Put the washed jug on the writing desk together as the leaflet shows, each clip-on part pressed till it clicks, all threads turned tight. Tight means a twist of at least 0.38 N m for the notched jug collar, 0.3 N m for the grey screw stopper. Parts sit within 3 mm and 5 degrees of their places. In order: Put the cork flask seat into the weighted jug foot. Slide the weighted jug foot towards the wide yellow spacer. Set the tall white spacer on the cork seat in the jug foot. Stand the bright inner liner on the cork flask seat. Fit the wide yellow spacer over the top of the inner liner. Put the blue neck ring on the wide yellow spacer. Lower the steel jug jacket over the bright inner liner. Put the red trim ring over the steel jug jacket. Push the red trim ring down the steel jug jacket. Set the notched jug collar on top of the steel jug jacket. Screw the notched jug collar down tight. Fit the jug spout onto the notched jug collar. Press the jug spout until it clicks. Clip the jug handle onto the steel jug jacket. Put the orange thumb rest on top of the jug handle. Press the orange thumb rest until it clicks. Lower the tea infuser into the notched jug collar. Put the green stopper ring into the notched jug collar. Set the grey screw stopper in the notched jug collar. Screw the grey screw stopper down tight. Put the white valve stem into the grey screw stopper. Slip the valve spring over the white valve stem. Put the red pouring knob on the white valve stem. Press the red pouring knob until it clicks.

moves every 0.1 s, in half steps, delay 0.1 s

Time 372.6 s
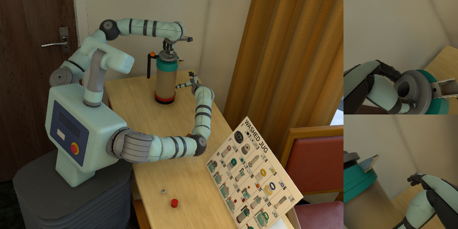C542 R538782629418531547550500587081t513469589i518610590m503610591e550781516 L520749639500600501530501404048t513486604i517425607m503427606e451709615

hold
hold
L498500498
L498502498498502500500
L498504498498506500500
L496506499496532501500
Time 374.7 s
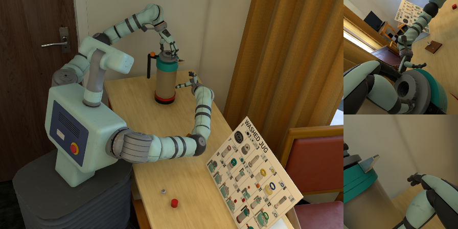C542 R538781629418532547550500587081t513469589i518610590m503610591e550781516 L518750640501600499422501562048t512486604i517424607m503426605e440737632

hold
hold
Lt500478495
L500504498t500489498i500504500m501509499
L500500498t500501500i500499500m500500501
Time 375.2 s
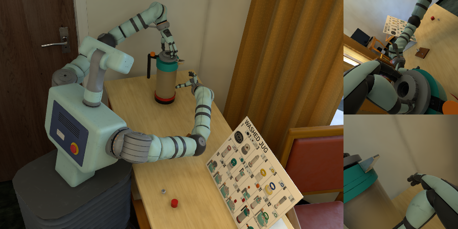C542 R538782629418532547550500587081t513469589i518610590m503610591e550781516 L518750640501600499432501573048t511486604i517425607m503426605e445735630

L501498496502490502500m500499500
L503498493504474501500t500501500i500498500m500498500
L503498493502440502500t500501500i500497500m500497500
L501498496502410502500t500501500i500496500m500496500
L499498496502398500500t501512500i500492499m500490500
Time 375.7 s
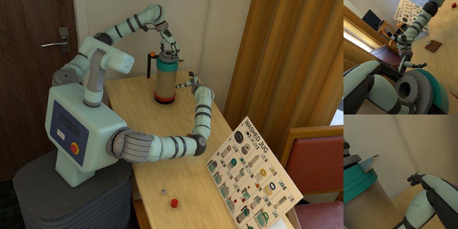C542 R538782629418532547550500587081t513469589i518610590m503610591e550781516 L519750640499600500412499547056t511491604i517421607m504424605e439737633

L499498496502396498500t502516499i500490497m500490499
L502498498502396498500t503514499i500489496m499491499
L502498498500396498500t501505500i500495499m500498500
L502496498500396498500t500499501m500503501
L499496496500396500500m500506501
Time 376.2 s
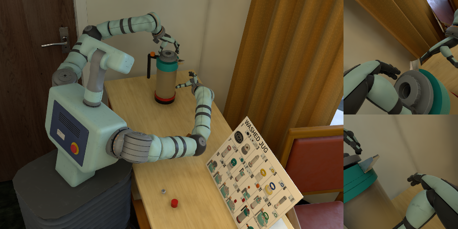C542 R538782629418531547550500587081t513469589i518610590m503610591e550781516 L519750640499600500418500443081t513506604i518410604m503414605e429727634

L500496498500396500500m500504500
L500496498502396500500i500501501
L500496498502396500500t500499500i500502501
L500496498502396500500i500506501
L500496498502396500500
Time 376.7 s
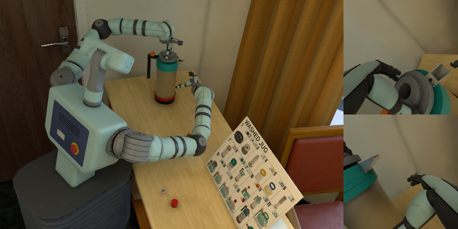C542 R538782629418531547550500587081t513469589i518610590m503610591e550781516 L519750640499600500494500400076t512503605i517412605m503418605e441715625

L499496496502402500500i500505500
L499494496502440500500t501490501i500505501m500504500
L497494496500480500500t501479501i500512503m500508500
Lt500502499i500499500m500499500
L496498499i500497499m500497500
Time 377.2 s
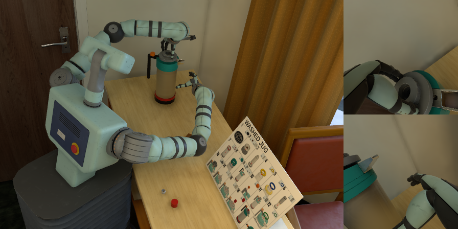C542 R538782629418531547550500587081t513469589i518610590m503610591e550781516 L519750640499600501549501413057t513493606i517424607m503423605e456709610

Lt500512498
Lt500505499
L499498496500502500500t500496500i500502499m500505500
L497500496500506498500i500503500
L495500497498510498500t500494500i500504500m500505500
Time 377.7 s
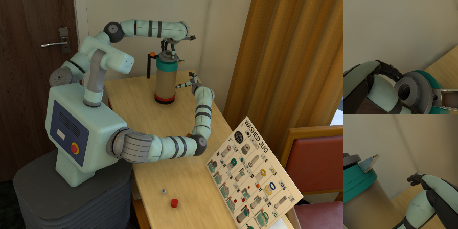C542 R538782629418531547550500587081t513469589i518610590m503610591e550781516 L520750640499600500548501412068t512501604i517421605m503421605e456709610

L495500497498510500500t500495500i500505500m500505500
L498500498500510500500t500495500m500505500
L500500498500510500500t500495500i500504500m500505500
L500500498500510500500t500495500i500505500m500505500
L498502498500510498500t500495500m500505500
